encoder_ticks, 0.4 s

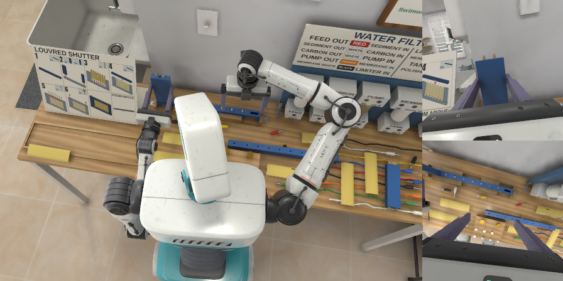R joints 115 30 -93 98 -67 97 -111, 426 -109 1033, 0 0 -100, 0 -100 0, 128. L joints -9 1 -2 126 7 -25 -5, 552 212 944, 100 -8 3, -8 -100 0, 73. Torso joints 306. Base. Camera -209 -33 2106, 42 2 -91, 7 -100 0
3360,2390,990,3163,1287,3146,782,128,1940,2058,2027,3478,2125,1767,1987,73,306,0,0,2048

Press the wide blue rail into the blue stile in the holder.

3360,2387,990,3157,1287,3148,779,128,1934,2059,2026,3458,2125,1772,1986,62,305,0,0,2048
